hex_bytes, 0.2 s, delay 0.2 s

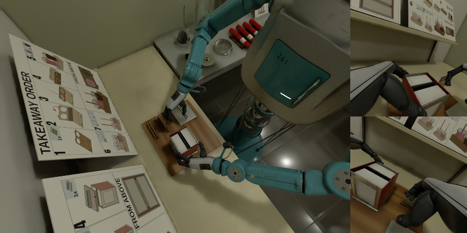R -8 766 381, 12 96 -25, -88 -1 -47, 52, tips 15 13 125, 21 80 126, 4 80 125. L 41 758 214, -36 58 73, 90 1 43, 95, tips 16 10 123, 20 -103 125, 4 -98 126. Base. Camera 883, -2 90 44, 100 2 0

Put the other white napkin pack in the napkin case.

77578F87A7FD7E280474480080080080080080080080080080B8EE80680080080037C800800800800800800800800800800800800
